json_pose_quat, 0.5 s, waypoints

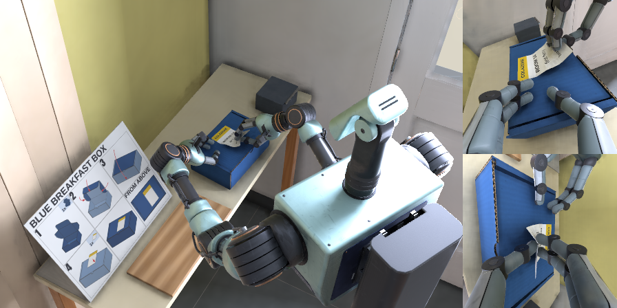R 624 -108 926, 61 48 -63, 57 29 77, 0, tips 0 -11 144, 12 2 146, -12 1 146. L 645 -14 902, 25 -81 -54, -96 -13 -25, 20, tips 0 19 145, 12 -18 147, -12 -18 147. Base. Camera -419 638 2248, 56 -38 -74, -55 -83 1
{"right": {"position": [0.624, -0.108, 0.926], "rotation": [0.163, 0.444, 0.787, 0.397], "gripper": 0.000, "thumb": [0.000, -0.011, 0.144], "index": [0.012, 0.002, 0.146], "middle": [-0.012, 0.001, 0.146]}, "left": {"position": [0.645, -0.014, 0.902], "rotation": [0.224, 0.617, -0.622, 0.427], "gripper": 0.020, "thumb": [0.000, 0.019, 0.145], "index": [0.012, -0.018, 0.147], "middle": [-0.012, -0.018, 0.147]}, "base": [0.000, 0.000, 0.000]}

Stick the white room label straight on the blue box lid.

{"right": {"position": [0.628, -0.109, 0.931], "rotation": [0.166, 0.437, 0.787, 0.403], "thumb": [0.000, -0.007, 0.143], "index": [0.012, -0.005, 0.142], "middle": [-0.012, -0.001, 0.145]}, "left": {"position": [0.645, -0.013, 0.899], "rotation": [0.225, 0.621, -0.621, 0.422], "gripper": 0.021, "thumb": [0.000, 0.019, 0.146], "middle": [-0.012, -0.019, 0.146]}}
